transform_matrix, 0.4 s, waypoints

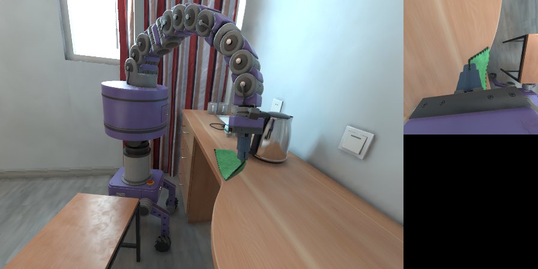R 506 -503 869, 4 -26 -97, -99 -16 0, 4. Base. Camera 352 -1022 1118, 3 94 -35, 99 1 11
matrix: 0.152 -0.988 0.037 0.506 -0.953 -0.157 -0.259 -0.503 0.261 0.004 -0.965 0.869; gripper: 0.004
base: 0.000 0.000 0.000

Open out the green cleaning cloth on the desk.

matrix: 0.160 -0.985 0.067 0.526 -0.903 -0.174 -0.394 -0.560 0.399 0.003 -0.917 0.824; gripper: 0.005
